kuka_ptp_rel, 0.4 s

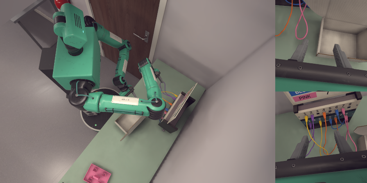R joints 94 14 -112 110 -124 104 139, 564 -78 321, 55 -46 -70, -65 -76 0, 60. L joints 38 13 -89 120 4 -76 -127, 362 -148 195, 48 -52 -71, -74 -67 0, 60. Torso joints 839. Base. Camera 327 -529 1396, 6 35 -93, 100 -7 4

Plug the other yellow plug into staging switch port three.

END
